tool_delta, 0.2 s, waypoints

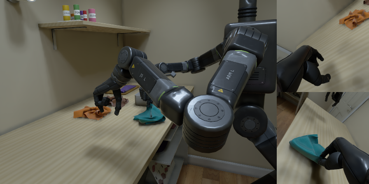R 50 325 1038, -8 99 -14, -63 -15 -76, 0, tips 15 38 125, 17 52 126, 7 45 63, -10 43 56, -22 42 51. L -112 238 702, -2 100 8, 91 5 -41, 29, tips 15 -16 124, 15 -77 125, 6 -44 75, -10 -41 66, -22 -39 60. Base. Camera 1191, 0 24 97, 100 2 0

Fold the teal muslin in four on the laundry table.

R500481510499500500500t504533485i506468483m500499501r501500500l501499501 L500500500500500500501t500500500i500500500m499500500r500500500l500500500 B500500500
